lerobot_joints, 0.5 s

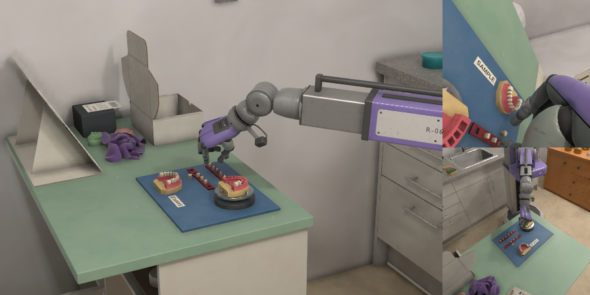R joints 28 93 124 -6 -47 -38, 691 -377 98, -1 -52 -85, 100 2 -2, 5, tips 15 30 122, 15 65 123, 6 36 87, -9 31 78, -19 32 71. Torso joints 599. Base. Camera 889 1336 812, -12 -92 -37, -99 14 -2
{"j1.pos": 28.3, "j2.pos": 92.8, "j3.pos": 124.2, "j4.pos": -5.9, "j5.pos": -47.0, "j6.pos": -38.2, "grip.pos": 6, "thumb_x.pos": 15.0, "thumb_y.pos": 30.4, "thumb_z.pos": 122.3, "index_x.pos": 15.4, "index_y.pos": 65.2, "index_z.pos": 122.6, "middle_x.pos": 6.2, "middle_y.pos": 36.1, "middle_z.pos": 87.1, "ring_x.pos": -9.1, "ring_y.pos": 31.2, "ring_z.pos": 78.4, "little_x.pos": -18.7, "little_y.pos": 32.1, "little_z.pos": 70.6, "t1.pos": 599.4, "forward.pos": 0.0, "left.pos": 0.0, "turn_left.pos": 0.0}

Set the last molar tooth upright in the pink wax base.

{"j1.pos": 34.8, "j2.pos": 92.1, "j3.pos": 153.3, "j4.pos": 20.8, "j5.pos": -48.8, "j6.pos": -76.3, "grip.pos": 6, "thumb_x.pos": 14.8, "thumb_y.pos": 30.0, "thumb_z.pos": 121.7, "index_x.pos": 15.4, "index_y.pos": 65.0, "index_z.pos": 122.7, "middle_x.pos": 6.3, "middle_y.pos": 36.1, "middle_z.pos": 87.3, "ring_x.pos": -9.3, "ring_y.pos": 31.2, "ring_z.pos": 78.0, "little_x.pos": -18.3, "little_y.pos": 32.3, "little_z.pos": 71.2, "t1.pos": 599.4, "forward.pos": -0.2, "left.pos": 0.1, "turn_left.pos": 0.0}
